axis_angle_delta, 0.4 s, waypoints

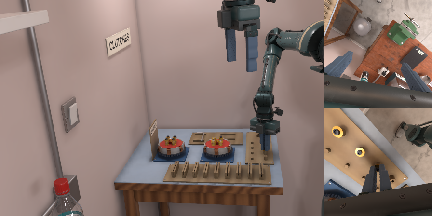R 208 -358 31, 0 0 -100, -59 81 0, 9. L 516 213 537, 0 0 -100, 0 100 0, 110. Base. Camera 823 1022 724, -14 -94 -31, -98 18 -9

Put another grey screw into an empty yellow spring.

right position: 0.1 0.0 1.5; rotation: 0.01 0.00 1.00 1.3; gripper: 0.0
